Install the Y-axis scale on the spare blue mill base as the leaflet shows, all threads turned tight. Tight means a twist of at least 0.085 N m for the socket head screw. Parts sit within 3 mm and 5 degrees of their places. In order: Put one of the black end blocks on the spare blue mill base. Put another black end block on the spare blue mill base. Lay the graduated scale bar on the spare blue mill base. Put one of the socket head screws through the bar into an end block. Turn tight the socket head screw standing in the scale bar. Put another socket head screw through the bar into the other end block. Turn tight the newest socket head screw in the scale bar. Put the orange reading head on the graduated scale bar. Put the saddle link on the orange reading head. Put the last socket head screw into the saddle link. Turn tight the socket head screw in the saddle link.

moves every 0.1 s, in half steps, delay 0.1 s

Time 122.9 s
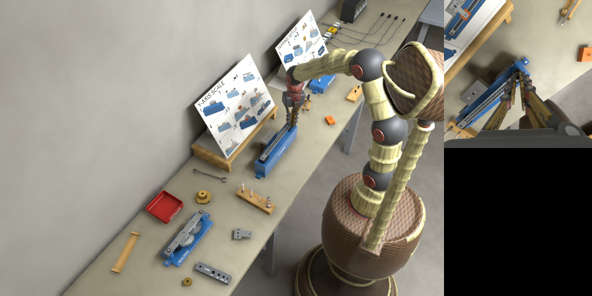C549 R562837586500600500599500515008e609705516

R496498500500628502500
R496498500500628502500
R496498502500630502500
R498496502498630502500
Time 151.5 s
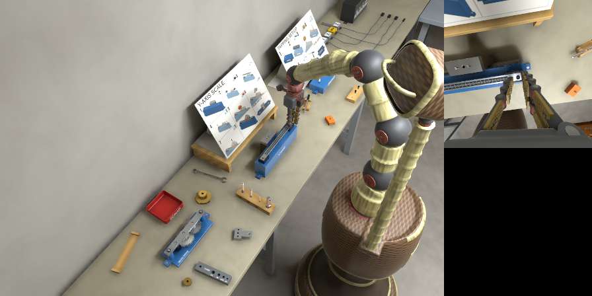C549 R563837587500600500566499575025e610706516

hold
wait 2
R502496500500452500500
R504496504500404500500
R503496506500376500500
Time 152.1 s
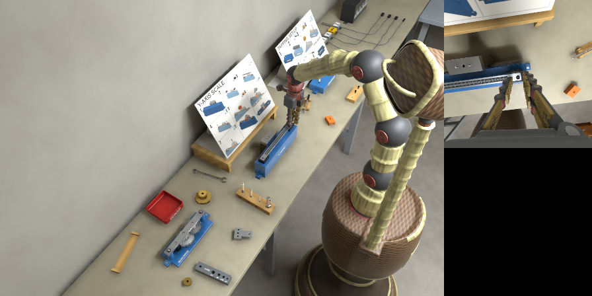C549 R563837587500600500558500581025e610706516

R504496504500374498500
R502496504500374498500
R500496504500374498500
R498496504500374498500
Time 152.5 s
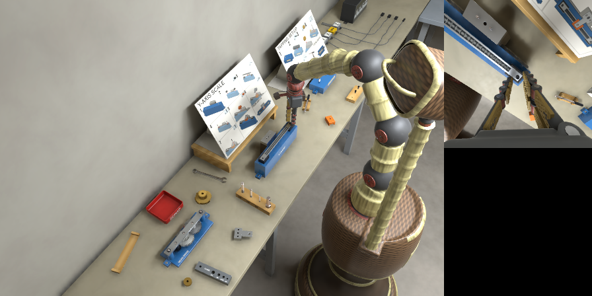C549 R563837589500600500466500594026e609706517

R496496502502374500500
R496498500500374500500
R496498500500374498500
R494498499500374498500
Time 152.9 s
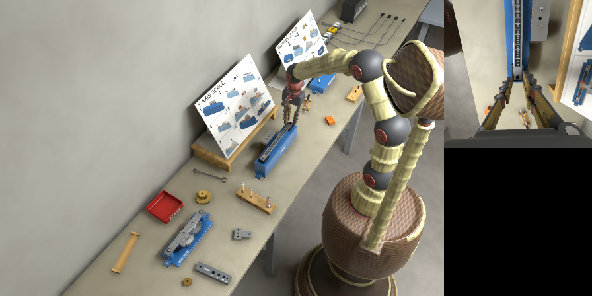C549 R562837590500600500410500544026e609707517

R494496499502374498500
R494496495502374500500
R497496494500374498500
R497496494500374498500
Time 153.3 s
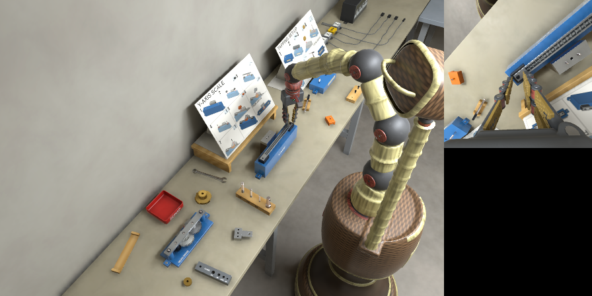C549 R561837590500600500409500460025e608707517

R497498494500374498500
R499498492500374500500
R501496490500374498500
R501496492502374498500
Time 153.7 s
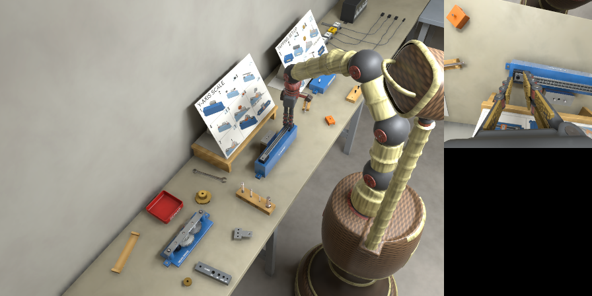C549 R560837589500600500483500401025e608707517

R501496492502374498500
R503498492500374500500
R505498492500374500474
R507500493500376498500
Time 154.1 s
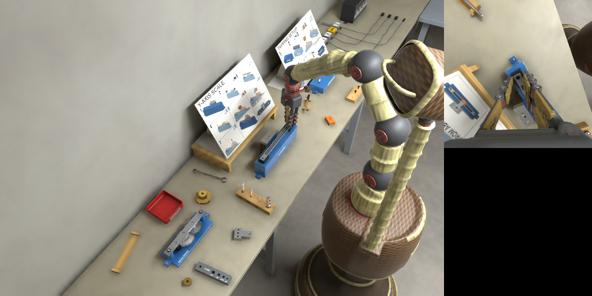C549 R560837587500600500565500424025e609706516

R509500495502382498500
R504498496500422500500
R502498498500468500500
hold
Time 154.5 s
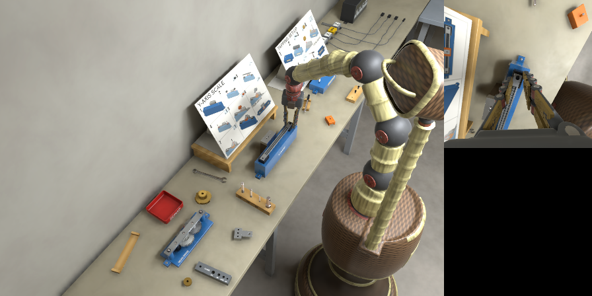C549 R561837587500600500598500480022e609706516

hold
hold
hold
hold
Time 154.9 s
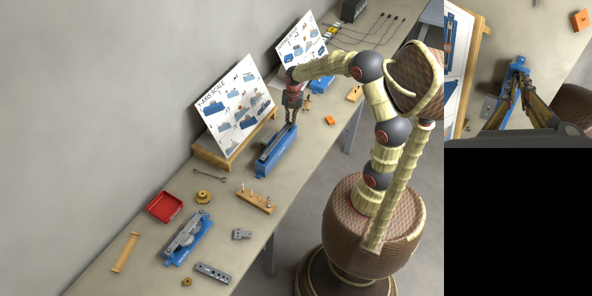C549 R561838587500600500598500480008e609706516

R498496498500546500500
R496496500500594502500
R496496502500622502500
R496496502500624502500
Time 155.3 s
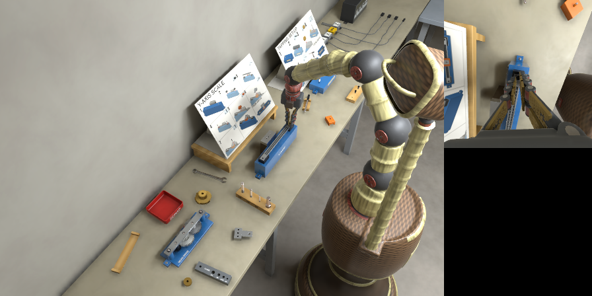C549 R561838587500600500582500443007e608707516

R498496504500624502500
R500496504500622502500
R500496504500622502500
R502496504500624502500
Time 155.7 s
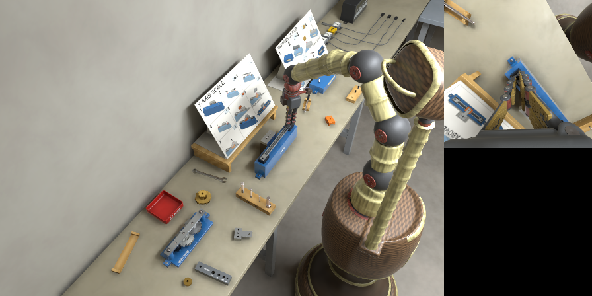C549 R560838588500600500521500402007e608707517

R504496504500624502500
R504496504500624502500
R506498505500624502500
R506498503502624500500
